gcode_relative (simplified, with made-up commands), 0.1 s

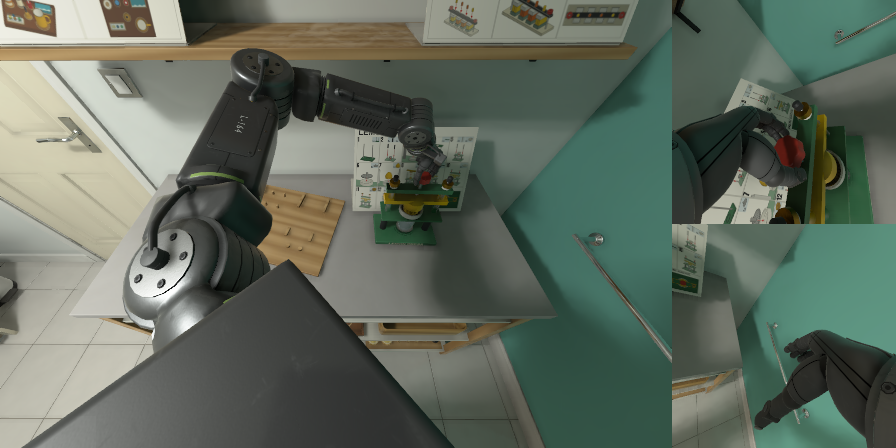R 520 -230 406, 0 0 -100, 100 0 0, 81, tips 13 -10 103, 18 89 104, 3 90 105, -11 90 102, -24 88 86. L 608 254 254, -2 0 -100, -100 9 2, 47, tips 15 -10 105, 20 -69 105, 6 -69 105, -8 -34 52, -18 -33 46. Base. Head 48 52. Camera 104 55 664, 41 46 -79, 74 -67 0

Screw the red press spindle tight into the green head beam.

T2 G91 G1 X0.3 Y0.5 Z0.0 A0.1 B-0.2 C11.6 S35.5
